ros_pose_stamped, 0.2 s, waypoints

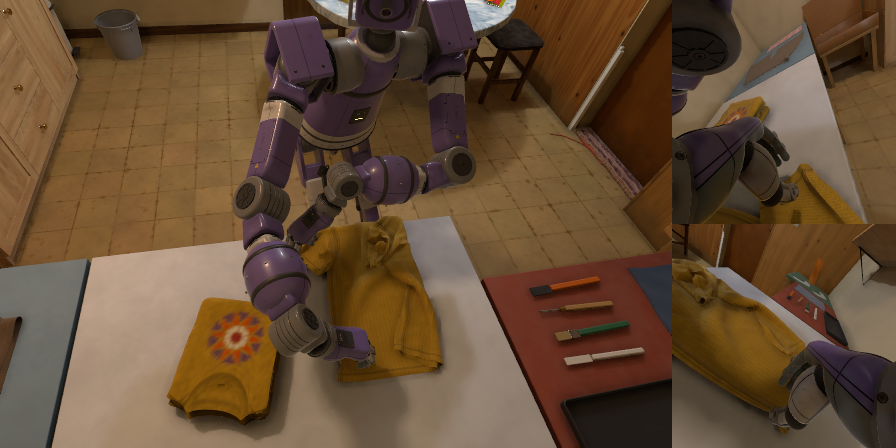R 599 -281 848, 0 1 -100, 26 97 1, 32, tips 15 23 124, 21 70 125, 4 70 125, -12 71 122. L 304 -268 850, 0 1 -100, -22 98 1, 34, tips 15 -22 124, 21 -71 125, 4 -71 125, -13 -72 122. Base. Camera 856 -467 1695, -55 28 -79, 40 92 5
right_pose: {position: {x: 0.5986, y: -0.2807, z: 0.8485}, orientation: {x: 0.129, y: 0.992, z: 0.005, w: 0.001}}
right_gripper: {position: 0.0322}
right_thumb: {thumb_x: 0.0151, thumb_y: 0.0231, thumb_z: 0.1244}
right_index: {index_x: 0.0207, index_y: 0.0702, index_z: 0.1254}
right_middle: {middle_x: 0.0038, middle_y: 0.0704, middle_z: 0.1253}
right_ring: {ring_x: -0.0122, ring_y: 0.0711, ring_z: 0.1218}
left_pose: {position: {x: 0.3037, y: -0.2682, z: 0.8498}, orientation: {x: 0.109, y: -0.994, z: -0.004, w: 0.000}}
left_gripper: {position: 0.0337}
left_thumb: {thumb_x: 0.0153, thumb_y: -0.0223, thumb_z: 0.1242}
left_index: {index_x: 0.0211, index_y: -0.0707, index_z: 0.1248}
left_middle: {middle_x: 0.0041, middle_y: -0.0713, middle_z: 0.1252}
left_ring: {ring_x: -0.0126, ring_y: -0.0721, ring_z: 0.1217}
base: {forward: 0.0000, left: 0.0000, turn_left: 0.000}

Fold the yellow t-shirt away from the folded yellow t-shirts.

right_pose: {position: {x: 0.6008, y: -0.2819, z: 0.8426}, orientation: {x: 0.129, y: 0.992, z: 0.001, w: 0.000}}
right_thumb: {thumb_x: 0.0146, thumb_y: 0.0227, thumb_z: 0.1245}
right_index: {index_x: 0.0209, index_y: 0.0707, index_z: 0.1259}
right_middle: {middle_x: 0.0039, middle_y: 0.0714, middle_z: 0.1254}
right_ring: {ring_x: -0.0122, ring_y: 0.0712, ring_z: 0.1219}
left_pose: {position: {x: 0.3030, y: -0.2713, z: 0.8418}, orientation: {x: 0.112, y: -0.994, z: -0.002, w: 0.001}}
left_gripper: {position: 0.0339}
left_thumb: {thumb_x: 0.0154, thumb_y: -0.0221, thumb_z: 0.1242}
left_index: {index_x: 0.0211, index_y: -0.0708, index_z: 0.1248}
left_middle: {middle_x: 0.0033, middle_y: -0.0714, middle_z: 0.1251}
left_ring: {ring_x: -0.0127, ring_y: -0.0721, ring_z: 0.1217}
base: {forward: 0.0001, left: 0.0000, turn_left: 0.000}
